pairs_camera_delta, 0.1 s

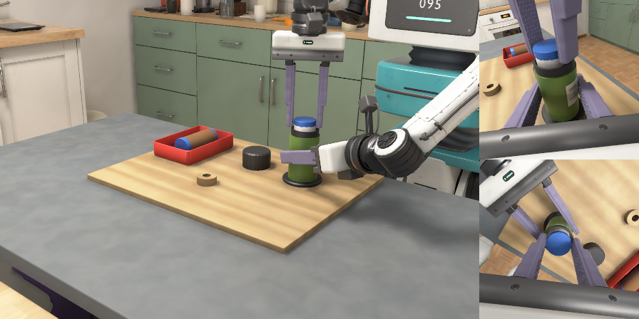R 126 -77 1041, -1 94 35, -98 -7 17, 45. L 120 -11 1077, -51 0 86, 85 -18 50, 57. Base. Camera 431, 1 -94 -35

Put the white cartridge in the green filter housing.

R: position x=+0 y=+1 z=+0 grip=+39 | L: position x=+0 y=+0 z=+0 rotation rx=-0.2 ry=-0.1 rz=+0.1 grip=-10 | base forward=+0 left=+0 turn_left=+0.0
